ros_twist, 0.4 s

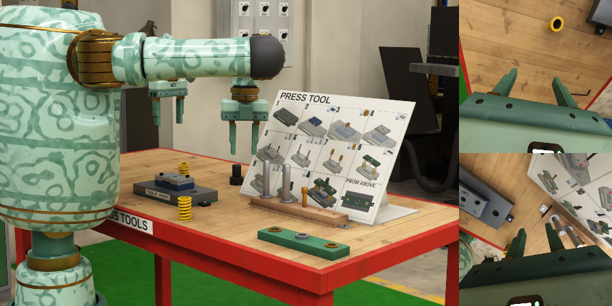R 443 -129 139, -2 0 -100, 91 -41 -2, 40. L 431 303 159, -1 0 -100, -97 -26 0, 72. Base. Camera -397 -1616 439, 47 87 -18, 88 -47 0

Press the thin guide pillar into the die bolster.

right_twist: {linear: {x: 0.080, y: -0.104, z: 0.032}, angular: {x: 0.02, y: 0.01, z: 1.42}}
right_gripper: {position: 0.040}
left_twist: {linear: {x: 0.000, y: 0.000, z: 0.000}, angular: {x: 0.00, y: 0.00, z: 0.00}}
left_gripper: {position: 0.072}
cmd_vel: {linear: {x: 0.000, y: 0.000}, angular: {z: 0.000}}
